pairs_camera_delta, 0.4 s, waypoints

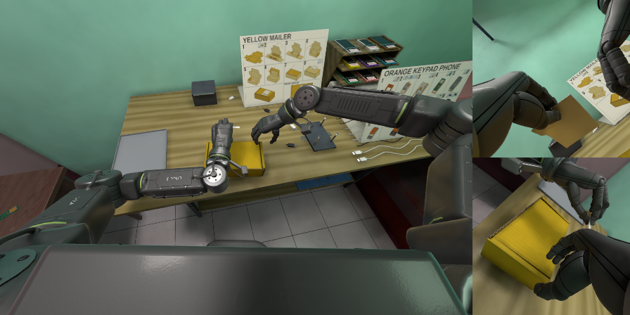R 103 -59 578, -1 54 84, -100 -1 -1, 40, tips 13 13 105, 18 65 105, 4 66 106, -11 66 102, -23 68 92. L -23 -104 547, 8 -45 89, -5 89 45, 0, tips 13 -36 104, 18 -44 105, 3 -45 105, -10 -43 101, -23 -41 92. Base. Head 1 57. Camera 556, 0 -54 -84

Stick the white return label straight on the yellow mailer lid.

R: position x=+0 y=-1 z=+0 rotation rx=+0.3 ry=+0.3 rz=-0.1 grip=+1 thumb thumb_x=-1 thumb_y=+1 thumb_z=+0 index index_x=+0 index_y=+0 index_z=+0 middle middle_x=+0 middle_y=+0 middle_z=+0 ring ring_x=+0 ring_y=+0 ring_z=+0 little little_x=+0 little_y=+1 little_z=+0 | L: position x=+37 y=+90 z=-22 rotation rx=+2.0 ry=+1.5 rz=+1.4 thumb thumb_x=+0 thumb_y=-7 thumb_z=-2 index index_x=-1 index_y=+8 index_z=-3 middle middle_x=+0 middle_y=+3 middle_z=-2 little little_x=+0 little_y=-1 little_z=+0 | base forward=+0 left=+0 turn_left=+0.0 | head pan=-0.1 tilt=+0.0
